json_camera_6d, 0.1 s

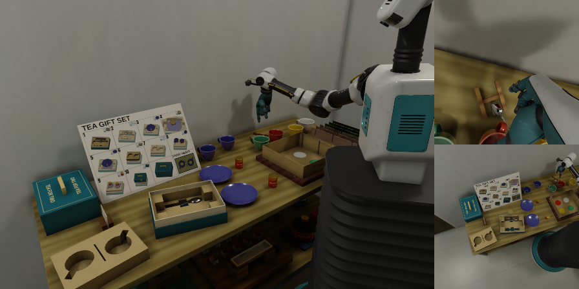R 237 -136 1569, 9 99 -8, -18 9 98, 71, tips 15 -12 123, 16 105 124, 6 44 74, -10 40 66, -22 39 59. Base. Camera 673, -3 -90 -43
{"arm": {"position": [0.237, -0.136, 1.569], "rotation": [-0.980, 0.073, -0.183, -0.176, 0.093, 0.980], "gripper": 0.071, "thumb": [0.015, -0.012, 0.123], "index": [0.016, 0.105, 0.124], "middle": [0.006, 0.044, 0.074], "ring": [-0.010, 0.040, 0.066], "little": [-0.022, 0.039, 0.059]}, "base": [0.000, 0.000, 0.000]}

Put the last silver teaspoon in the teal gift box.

{"arm": {"position": [0.237, -0.131, 1.572], "rotation": [-0.934, 0.159, -0.321, -0.312, 0.079, 0.947], "gripper": 0.058, "thumb": [0.015, -0.003, 0.124], "index": [0.015, 0.100, 0.125], "middle": [0.007, 0.044, 0.074], "ring": [-0.010, 0.040, 0.066], "little": [-0.022, 0.039, 0.059]}, "base": [0.000, 0.000, 0.000]}
